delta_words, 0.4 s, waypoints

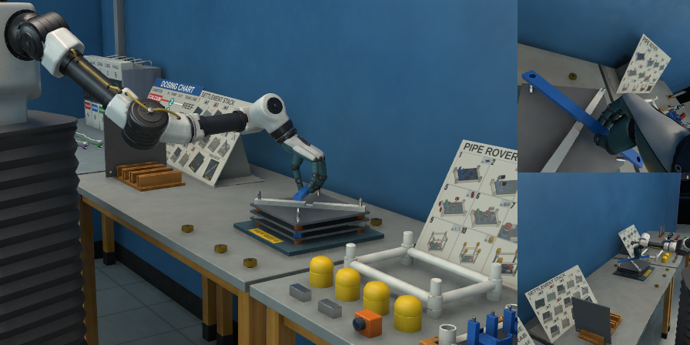R 128 480 1946, 0 100 -1, 99 0 -16, 15, tips 14 28 125, 21 59 126, 3 57 125, -12 55 122, -27 54 109. Base. Camera 615, 0 22 98, 100 0 0

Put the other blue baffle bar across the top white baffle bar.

R down 13 tipaway 0 close 15t498514496i500492497m500497499r500497500l500500500 B500500500
